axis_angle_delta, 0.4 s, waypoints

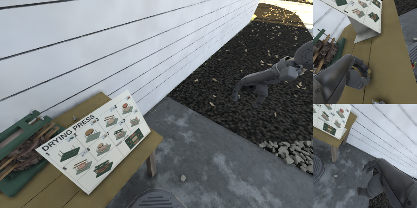R 397 -370 336, -17 -12 -98, 80 56 -21, 54, tips 15 12 124, 24 81 126, 6 81 126, -10 40 66, -21 39 60. L 44 457 15, 0 0 -100, -99 16 0, 10, tips 15 -32 125, 24 -58 125, 7 -56 125, -10 -40 66, -21 -39 59. Base. Camera 67 -4 685, 68 -2 -73, -4 -100 0

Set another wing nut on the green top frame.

right position: 0.0 0.0 0.0; thumb: 0.0 0.0 0.0; index: 0.0 0.0 0.0; middle: 0.0 0.0 0.0; little: 0.0 0.0 0.0
left position: 0.2 0.1 1.1; rotation: 0.12 -0.14 0.98 0.5; gripper: 0.0; thumb: 0.2 -1.8 -0.5; index: -0.2 0.7 -0.2; middle: 0.0 0.8 -0.3; ring: 0.0 0.0 -0.5; little: 0.1 -0.1 -0.5
base: 0.0 0.0 0.0
